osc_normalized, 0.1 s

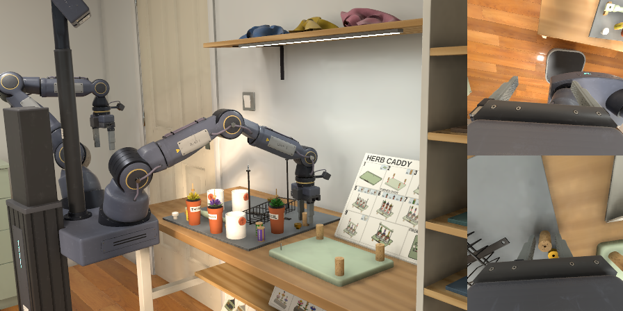R 626 -402 35, 0 0 -100, -22 -98 0, 40. L 222 269 288, 0 0 -100, 0 -100 0, 110. Base. Camera -698 -1543 564, 65 74 -17, 75 -66 -4

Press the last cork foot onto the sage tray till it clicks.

[0.000, 0.000, 0.000, -0.001, -0.009, -0.007, 0.28, 0.000, 0.000, 0.000, 0.000, 0.000, 0.000, -1.00, 0.000, 0.000, 0.000]
